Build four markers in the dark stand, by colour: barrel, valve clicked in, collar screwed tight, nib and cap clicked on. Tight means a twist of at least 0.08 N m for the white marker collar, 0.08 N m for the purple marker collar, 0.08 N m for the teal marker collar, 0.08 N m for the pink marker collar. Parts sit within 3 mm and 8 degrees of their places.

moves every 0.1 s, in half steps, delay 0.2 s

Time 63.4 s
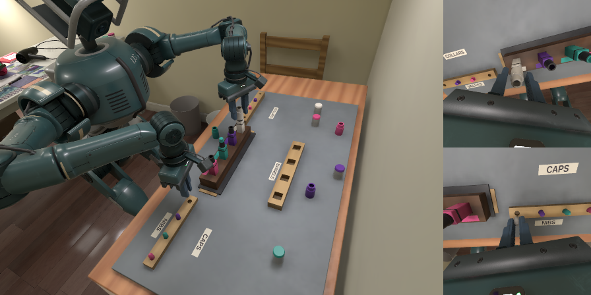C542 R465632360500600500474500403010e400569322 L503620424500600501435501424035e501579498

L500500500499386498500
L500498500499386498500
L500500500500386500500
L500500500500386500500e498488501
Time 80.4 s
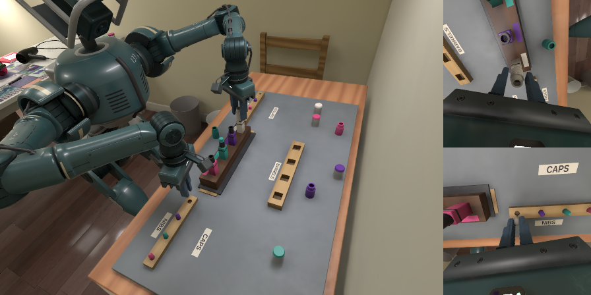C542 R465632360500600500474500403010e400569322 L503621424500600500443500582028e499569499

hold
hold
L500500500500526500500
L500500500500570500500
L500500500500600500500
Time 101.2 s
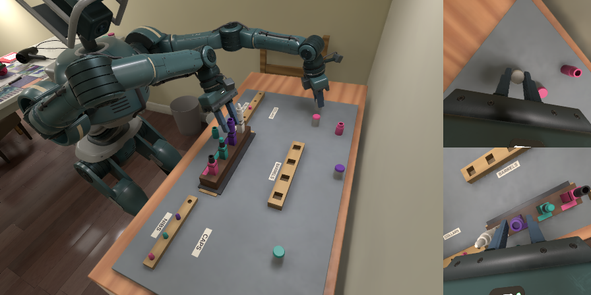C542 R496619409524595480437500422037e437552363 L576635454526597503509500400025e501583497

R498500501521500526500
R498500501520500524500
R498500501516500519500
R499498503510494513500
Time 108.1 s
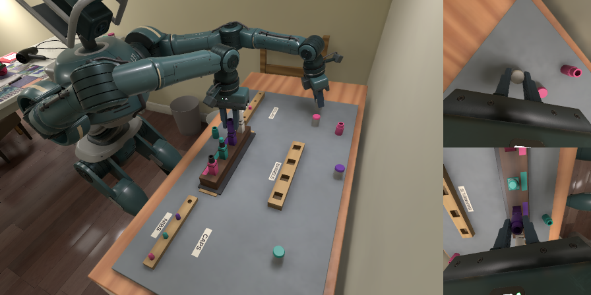C542 R496619410500600500405500530024e438553363 L576635454526597503509500400025e501583497

hold
R500500500500494500500
R500500500500456500500
R500502500501416502500
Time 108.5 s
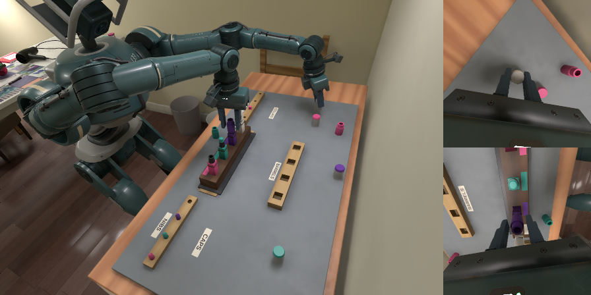C542 R496619410500600500404500529035e438553363 L576635454526597503509500400025e501583497

R500502500501396502500
R500500500500390500500
R500500500502388499500
R500500500502390499500
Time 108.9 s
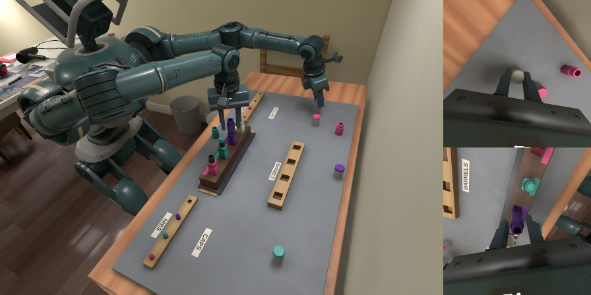C542 R496619410500600500405500470035e439558361 L576635454526597503509500400025e501583497

R500500500500392500500
R500500500500390500500
R500500500500390500500
R500500500500390500500
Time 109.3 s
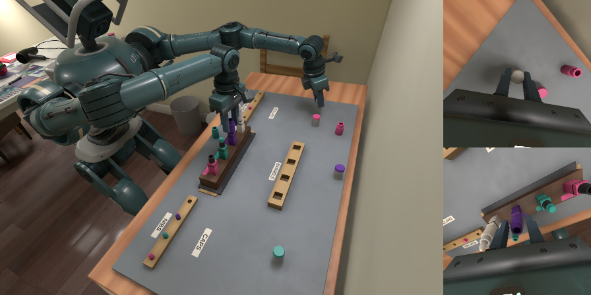C542 R496619410500600500456500410035e440562359 L576635454526597503509500400025e501583497

R500500500501390502500
R500500500501390502500
R500500500502392499500
R500500500502390499500
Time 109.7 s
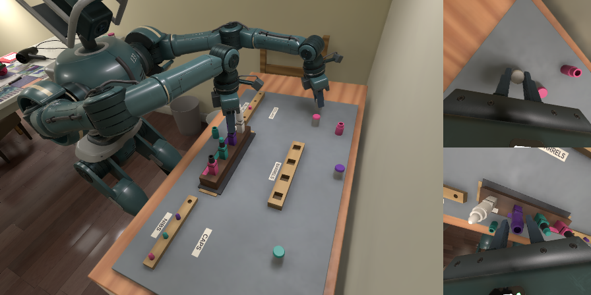C542 R496619410500600500534500406035e441566359 L576635454526597503509500400025e501583497

R500500500501390502500
R500500500501390502500
R500500500502390499500e502506499
R500500500502390499500
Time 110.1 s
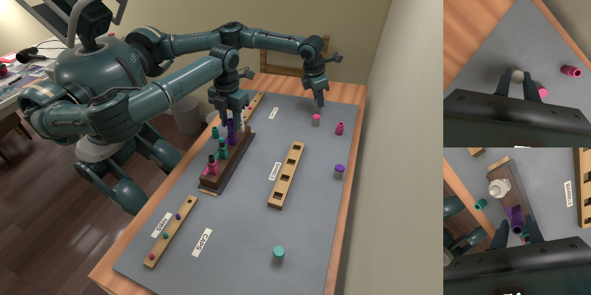C542 R496619410500600500591500459035e442569358 L576635454526597503509500400025e501583497

R500500500500390500500
R500502500500398500500
R500500500500434500500
hold
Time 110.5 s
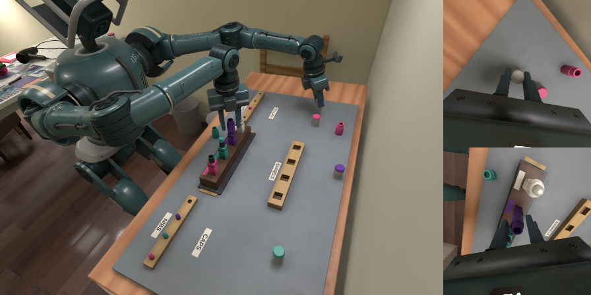C542 R496619410500600500593500537035e442571357 L576635454526597503509500400025e501583497

R500500500500496500500
R500500500500500500478
hold
hold
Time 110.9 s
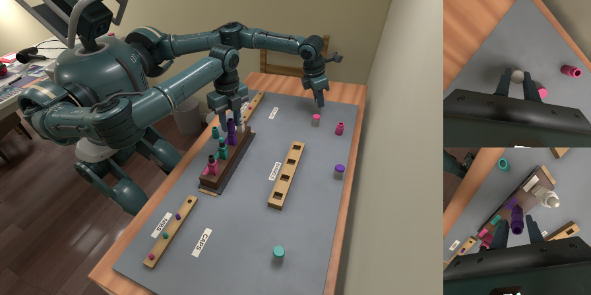C542 R496619410500600500584500555034e442571357 L576635454526597503509500400025e501583497

hold
R500500500500508500500
R500500500500546500500
R500500500500588500500
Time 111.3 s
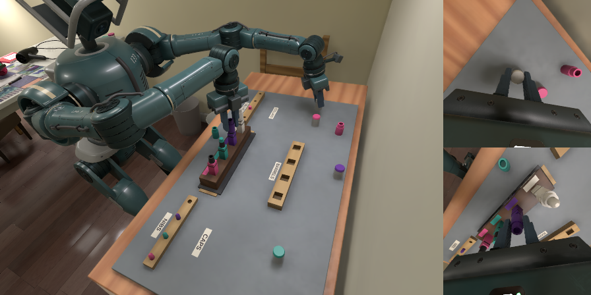C542 R496619410500600500584500554024e442571357 L576635454526597503509500400025e501583497

R500500500500608500500
R500500500500612500500
R500500500498612501500
R500500500498614501500e498482505
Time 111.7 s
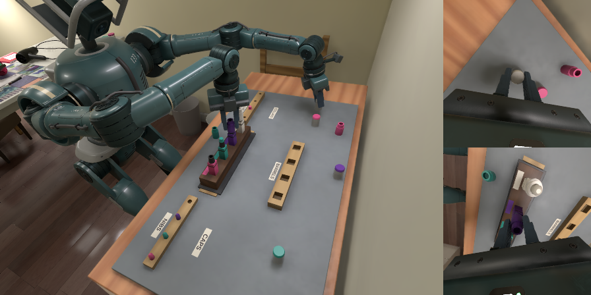C542 R496619410500600500600500495023e442570358 L576635454526597503509500400025e501583497

R500500500497612499500
R499500498497614499500
R499500498498612501500
R499500498498614501500
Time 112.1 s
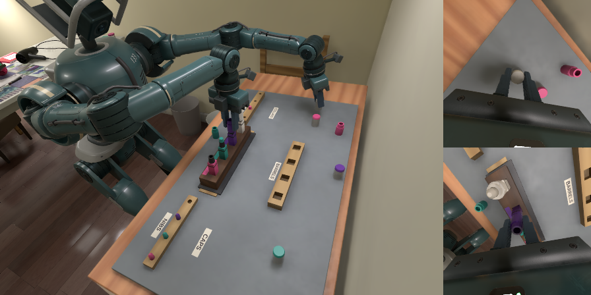C542 R496619410500600500564500423023e441566358 L576635454526597503509500400025e501583497

R500500500498614501500
R500500500497614499500e494478507
R500500500497612499500
R499500498498612501500
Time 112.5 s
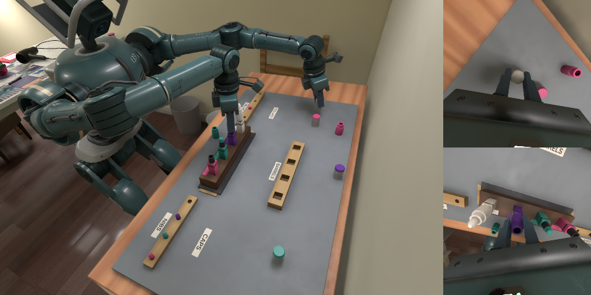C542 R496619410500600500487500401023e440563359 L576635454526597503509500400025e501583497

R499500498498612501500
R499500498498612501500
R498500501498612501500
R498500501498614501500e495474513
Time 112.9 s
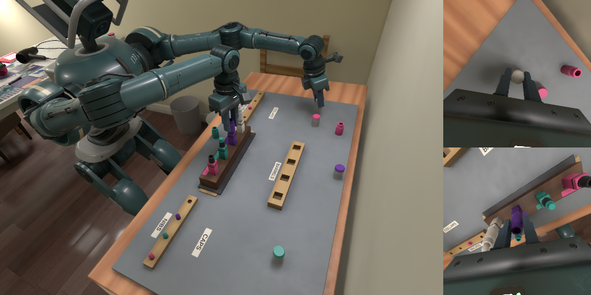C542 R496619410500600501418500442023e439559360 L576635454526597503509500400025e501583497

R497502499498614501500
R499502498498604501500
R499500498499566503500
R500500500499526503500
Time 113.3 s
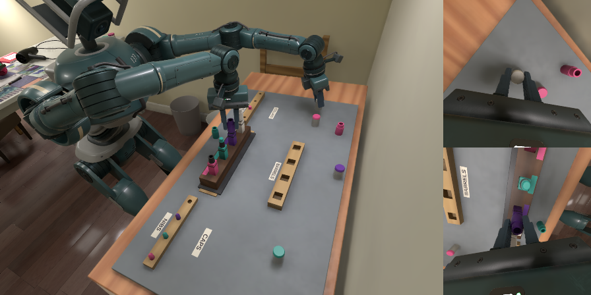C542 R496619410501600500402501520023e438554362 L576635454526597503509500400025e501583497

hold
hold
R497500499500500500511
hold
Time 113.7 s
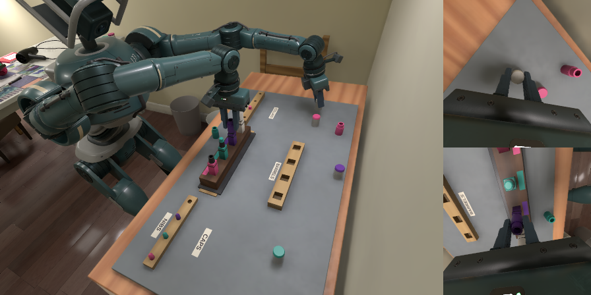C542 R496619410500600500408500540023e438554363 L576635454526597503509500400025e501583497

R500500500
hold
R500500500500492500500
R500500500500454500500
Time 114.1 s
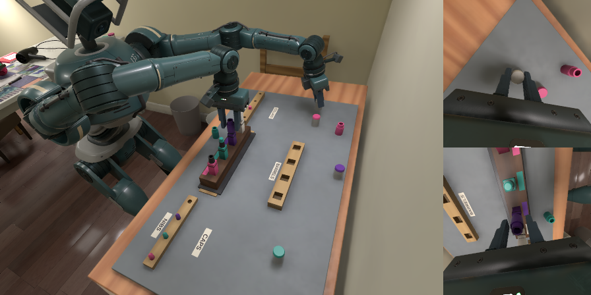C542 R496619410500600500408500540034e438554363 L576635454526597503509500400025e501583497

R500500500500412500500
R500500500500392500500
R500500500501388502500
R500500500501386502500
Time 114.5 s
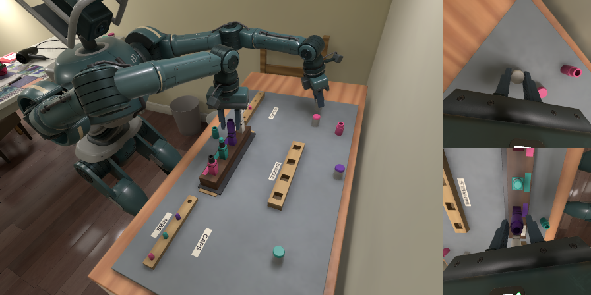C542 R496619410500600500400500498034e439557361 L576635454526597503509500400025e501583497

R502500499500388500500
R500500500502390499500
R500500500502388499500
R500500500500386500500
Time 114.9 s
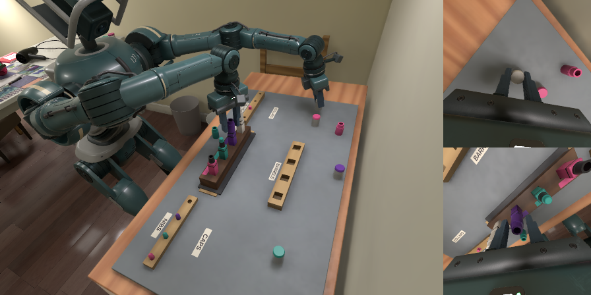C542 R496619410500600500426500432034e440560360 L576635454526597503509500400025e501583497

R500500500500388500500
R501500502501388502500
R500500500501388502500e504512500
R500500500502386499500
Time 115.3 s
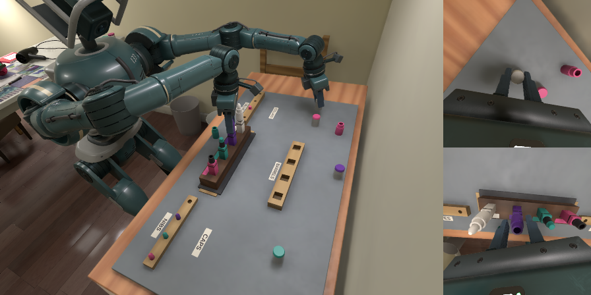C542 R496619410500600500499500400034e441564359 L576635454526597503509500400025e501583497

R500500500502386499500
R500500500500388500500
R500500500500388500500
R500502500501388502500
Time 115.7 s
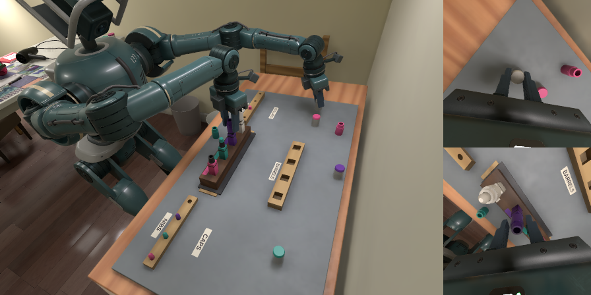C542 R496619410500600500579500439034e442568358 L576635454526597503509500400025e501583497

R500500500501386502500
R500500500500386500500
R498500501502394499500
R500500500501434502500
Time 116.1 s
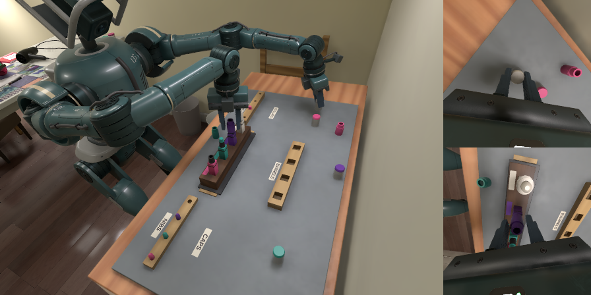C542 R496619410500600500600500506034e442570358 L576635454526597503509500400025e501583497

R500500500500476500500
R501500502500496500500
R500500500500500500478
R500500500
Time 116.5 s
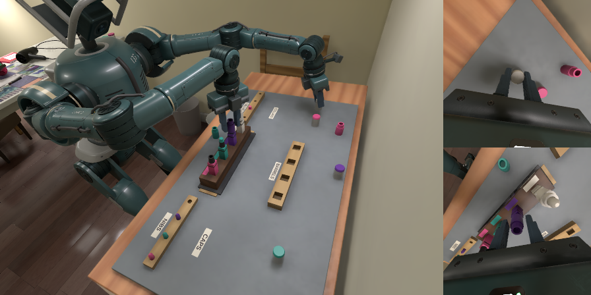C542 R496619410500600500584500554034e442572357 L576635454526597503509500400025e501583497

hold
hold
R500500500500508500500
R500500500500546500500e498488501
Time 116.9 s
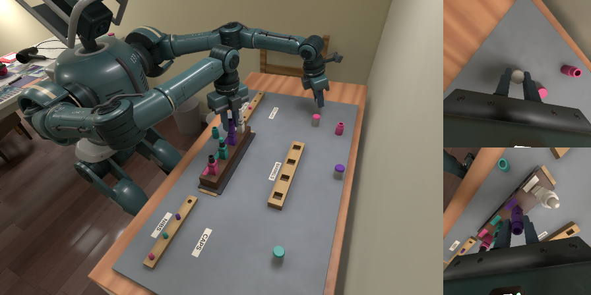C542 R496619410500600500584500554023e442572357 L576635454526597503509500400025e501583497

R500500500500588500500
R500500500500608500500
R499500498498612501500
R499500498498612501500
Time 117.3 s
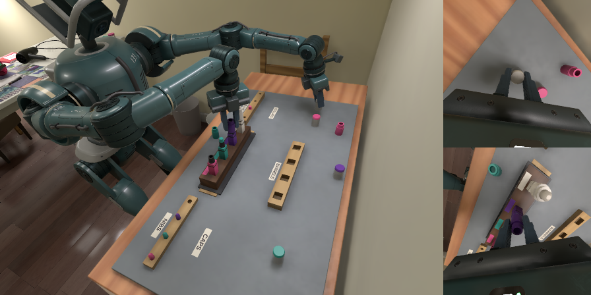C542 R496619410500600500599500514023e442570358 L576635454526597503509500400025e501583497

R500500500498614501500
R499500498498612501500
R497500499498612501500
R497500499498612501500
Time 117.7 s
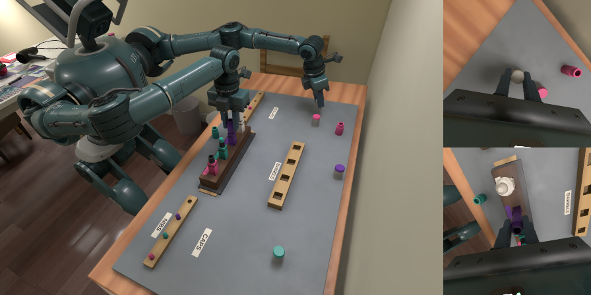C542 R496619410500600500578500437023e441568358 L576635454526597503509500400025e501583497

R498500501498612501500e497478508
R500500500498614501500
R500500500498614501500
R500500500498612501500
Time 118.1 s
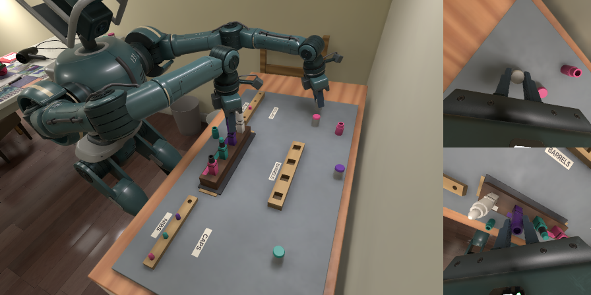C542 R496619410500600500507500400023e441564359 L576635454526597503509500400025e501583497

R498500501498612501500
R498500501500612500500
R498500501500614500500
R500500500500612500500
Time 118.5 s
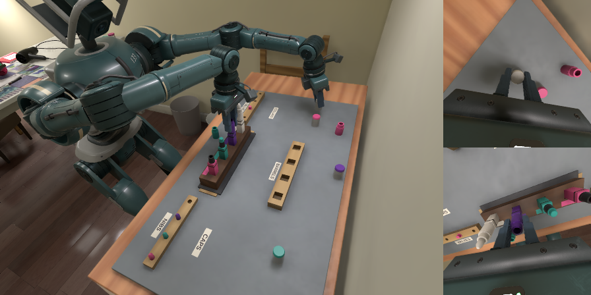C542 R496620410500600500432500427023e440560360 L576635454526597503509500400025e501583497

R500500500499612503500e495476513
R500500500500612500500
R498500501500606500500
R498500501500566500500
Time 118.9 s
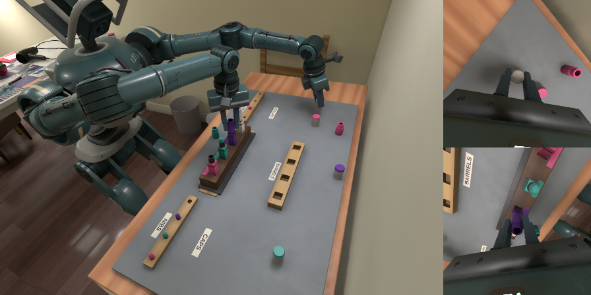C542 R496620410500600500400500501023e439555362 L576635454526597503509500400025e501583497

R500500500501524502500
R500500500501504502500
hold
hold
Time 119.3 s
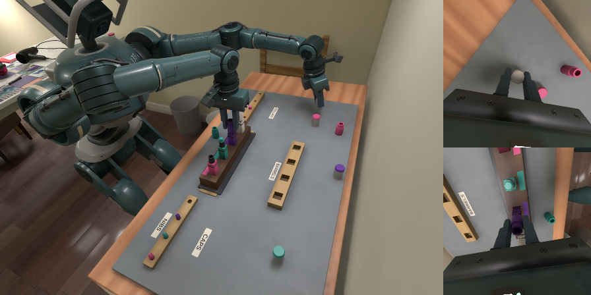C542 R496620410500600500408500539023e438554363 L576635454526597503509500400025e501583497

R498500501500500500511
hold
hold
hold
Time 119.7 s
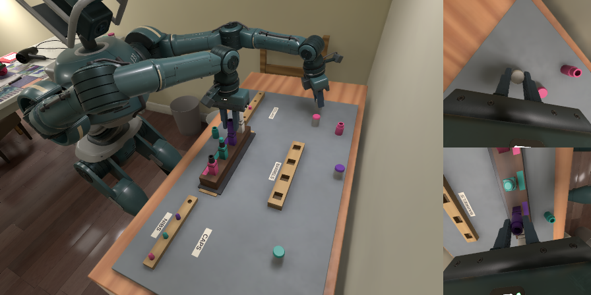C542 R496620410500600500408500540033e438554363 L576635454526597503509500400025e501583497

R502500499500492500500
R500500500500454500500
R500500500501412502500
R500500500501392502500
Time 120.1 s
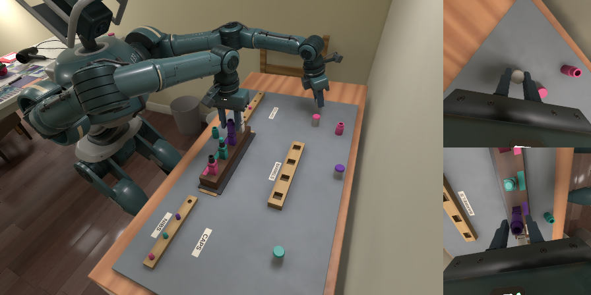C542 R496620410500600500404500527034e438555362 L576635454526597503509500400025e501583497

R500500500500388500500
R500500500502388499500
R500500500502388499500
R500500500500386500500
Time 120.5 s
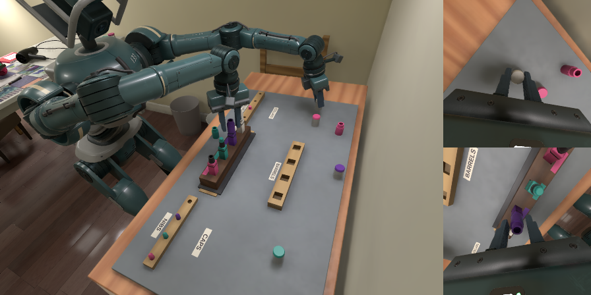C542 R496620410500600500414500450034e440559360 L576635454526597503509500400025e501583497

R500500500500386500500
R500500500501388502500
R500500500500388500500
R500500500500388500500
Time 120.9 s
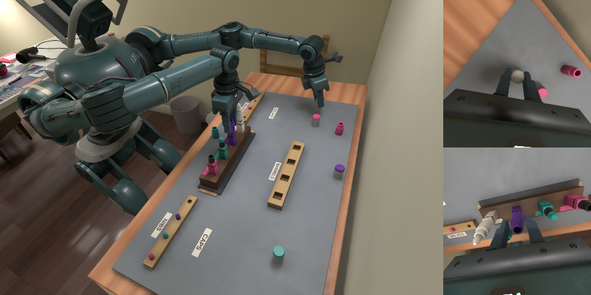C542 R496619410500600500479500402034e441564359 L576635454526597503509500400025e501583497

R500500500502388499500
R500500500503388501500
R500502500501386502500
R500500500500388500500e503506501
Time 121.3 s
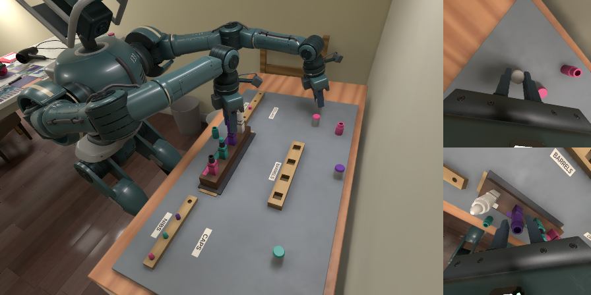C542 R496620410500600500557500418034e441567358 L576635454526597503509500400025e501583497

R500500500500388500500
R500500500502388499500
R500500500503386501500
R500500500500386500500
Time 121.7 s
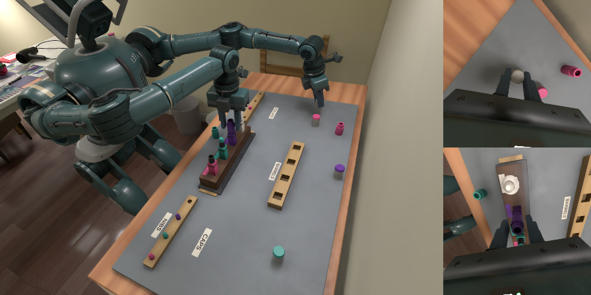C542 R496620410500600500599500486034e442569358 L576635454526597503509500400025e501583497

R500500500500394500500
R500500500500434500500
R500500500500474500500
hold
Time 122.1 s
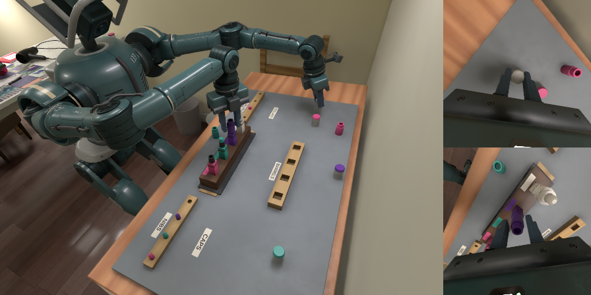C542 R496620410500600500585500553034e442572357 L576635454526597503509500400025e501583497

R500500500500500500478
hold
hold
hold
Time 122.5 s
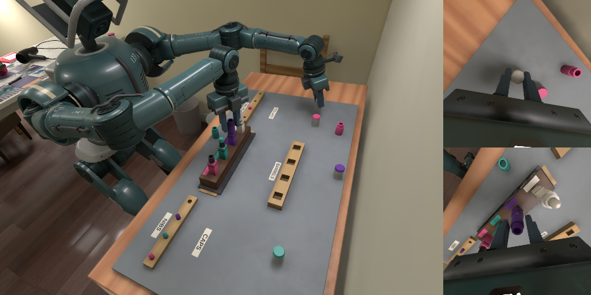C542 R496620410500600500584500555028e442572357 L576635454526597503509500400025e501583497

R500500500500508500500
R500500500500546500500
R500500500500588500500
R500500500500610500500
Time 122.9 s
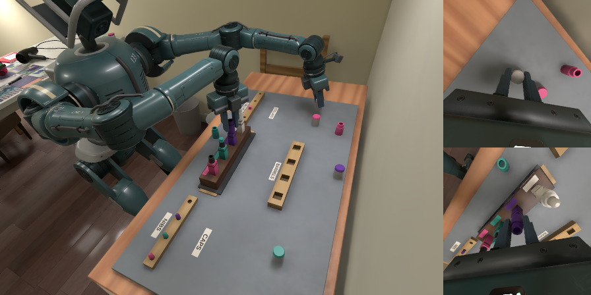C542 R496620410500600500587500550023e442572357 L576635454526597503509500400025e501583497

R500500500498612501500
R500500500498614501500e498482505
R500500500498612501500
R500500500499612498500
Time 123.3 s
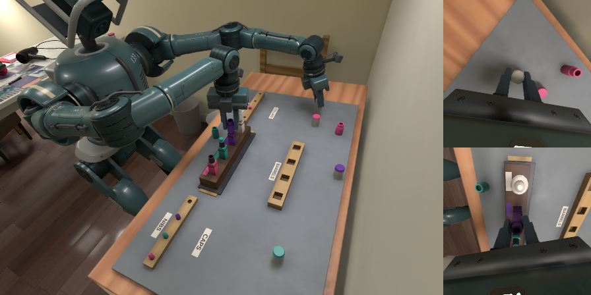C542 R496620410500600500594500465023e442569358 L576635454526597503509500400025e501583497

R499500498497612499500
R499500498498612501500
R499500498498614501500
R499500498498612501500
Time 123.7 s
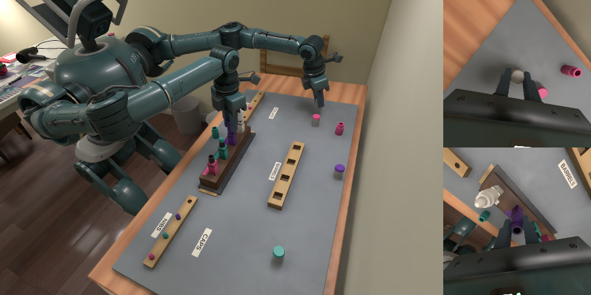C542 R496620410500600500538500407023e441566358 L576635454526597503509500400025e501583497

R500500500498614501500e494478505
R500500500498612501500
R498500501498612501500
R497500499498612501500
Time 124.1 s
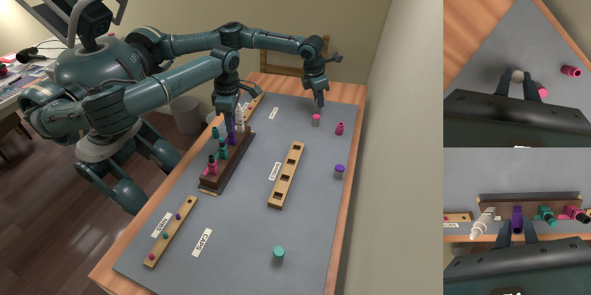C542 R496620410500600501458501409023e440562359 L576635454526597503509500400025e501583497

R497502499498612501500
R497502499498612501500
R498500501499614503500
R500500500499614503500
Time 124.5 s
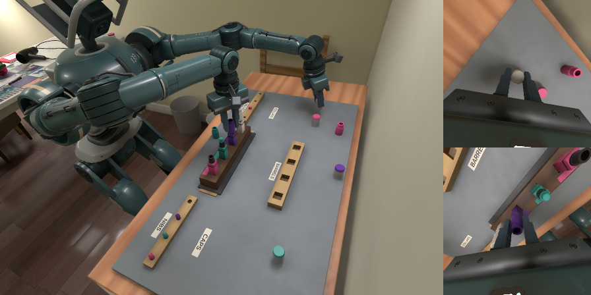C542 R496620410501600500405501469023e439559360 L576635454526597503509500400025e501583497

R499502498498608501500
R499500498498570501500
R500500500501528502500
hold
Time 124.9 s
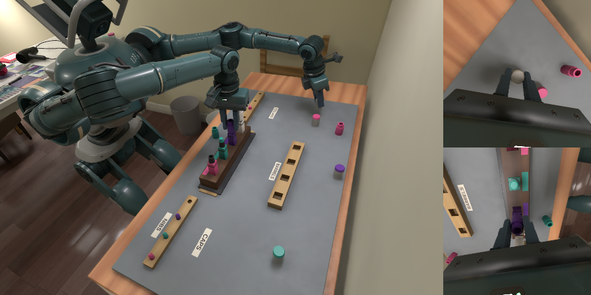C542 R496620410500600500407501536024e439555362 L576635454526597503509500400025e501583497

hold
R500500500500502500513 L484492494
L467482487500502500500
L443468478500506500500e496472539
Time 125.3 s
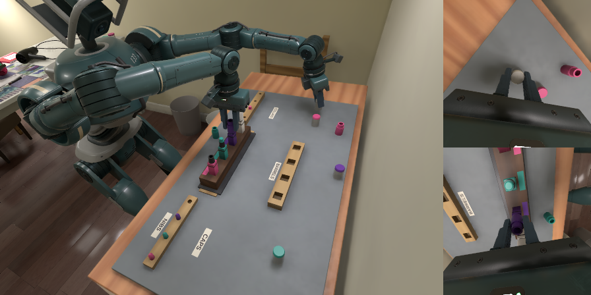C542 R496620410500600500408500538024e439555362 L576635454526597503509500400025e501583497

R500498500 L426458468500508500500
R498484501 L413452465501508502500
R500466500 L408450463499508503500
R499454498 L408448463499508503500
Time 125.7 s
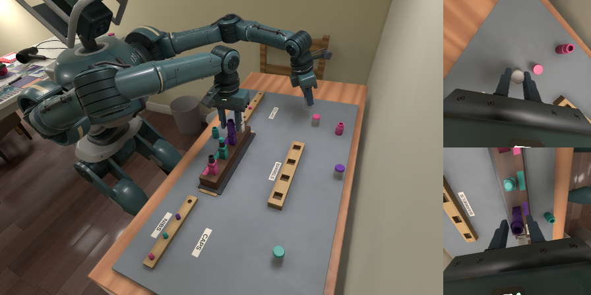C542 R496619410500600500408500539037e438555362 L561627447527596502504501400025e500577506

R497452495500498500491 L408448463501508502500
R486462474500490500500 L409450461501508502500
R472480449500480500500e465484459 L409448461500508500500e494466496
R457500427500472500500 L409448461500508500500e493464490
